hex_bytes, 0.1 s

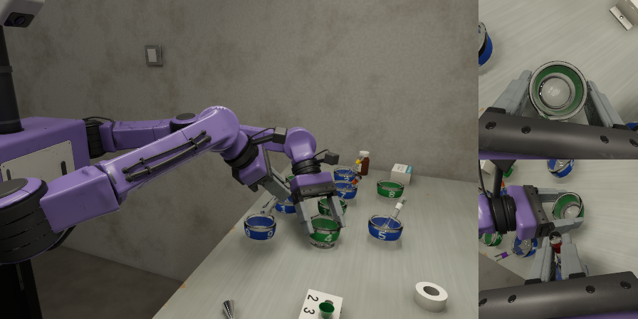R 95 289 687, 64 70 31, 7 35 -93, 14. L 198 384 703, 23 77 -60, -93 0 -36, 74. Camera 429, 0 31 95, 100 -1 0

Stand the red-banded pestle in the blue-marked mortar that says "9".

7EF805802800800800FFF800800800800800800421
